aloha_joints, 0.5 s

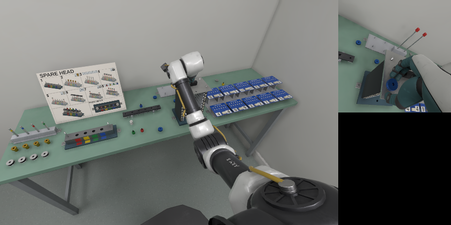R joints 39 18 86 1 -91 22, 586 -398 243, 0 0 -100, 88 -48 0, 34, tips 16 22 125, 24 71 125, 6 71 126, -10 41 64, -22 40 57. Torso joints 413. Base. Head -28 45. Camera 67 -42 713, 62 -33 -71, -47 -88 0
[0.686, 0.311, 1.504, 0.012, -1.592, 0.379, 0.35, 0.016, 0.022, 0.125, 0.024, 0.071, 0.125, 0.006, 0.071, 0.126, -0.010, 0.041, 0.064, -0.022, 0.040, 0.057, 0.413, 0.000, 0.000, 0.000, -0.487, 0.786]

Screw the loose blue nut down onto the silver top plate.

[0.773, 0.536, 1.354, 0.819, -1.594, -0.526, 0.34, 0.015, 0.023, 0.125, 0.023, 0.071, 0.125, 0.006, 0.071, 0.126, -0.010, 0.041, 0.065, -0.021, 0.040, 0.059, 0.413, 0.000, 0.000, 0.000, -0.487, 0.787]
